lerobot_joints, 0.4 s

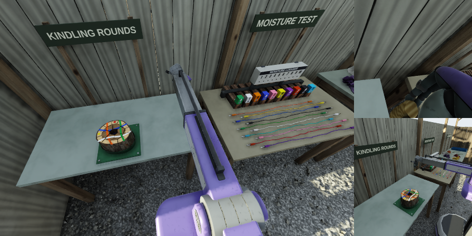R joints 1 89 284 -30 -66 56, 899 -82 185, 0 0 -100, 64 -77 0, 24, tips 15 26 122, 23 65 123, 6 65 123, -8 29 67, -17 31 59. Torso joints 699. Base. Head -12 50. Camera 32 155 874, 63 -13 -77, -21 -98 0
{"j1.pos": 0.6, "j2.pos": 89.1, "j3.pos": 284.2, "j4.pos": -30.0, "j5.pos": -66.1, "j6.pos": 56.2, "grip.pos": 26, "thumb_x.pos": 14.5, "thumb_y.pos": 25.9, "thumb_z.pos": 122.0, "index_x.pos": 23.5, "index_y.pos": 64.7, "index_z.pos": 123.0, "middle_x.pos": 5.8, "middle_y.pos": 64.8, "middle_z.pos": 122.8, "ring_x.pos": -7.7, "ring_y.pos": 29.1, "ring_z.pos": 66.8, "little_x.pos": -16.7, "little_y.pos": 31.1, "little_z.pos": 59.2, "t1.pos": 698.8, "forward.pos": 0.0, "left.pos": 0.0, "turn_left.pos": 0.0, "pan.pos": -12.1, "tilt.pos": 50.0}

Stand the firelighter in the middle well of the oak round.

{"j1.pos": -6.0, "j2.pos": 90.3, "j3.pos": 244.4, "j4.pos": -31.9, "j5.pos": -70.5, "j6.pos": 61.5, "grip.pos": 10, "thumb_x.pos": 15.5, "thumb_y.pos": 33.6, "thumb_z.pos": 120.2, "index_x.pos": 22.9, "index_y.pos": 60.1, "index_z.pos": 122.1, "middle_x.pos": 5.8, "middle_y.pos": 61.6, "middle_z.pos": 121.7, "ring_x.pos": -7.9, "ring_y.pos": 29.1, "ring_z.pos": 65.3, "little_x.pos": -15.9, "little_y.pos": 31.4, "little_z.pos": 60.0, "t1.pos": 698.8, "forward.pos": 0.0, "left.pos": 0.0, "turn_left.pos": 0.0, "pan.pos": -12.1, "tilt.pos": 50.0}
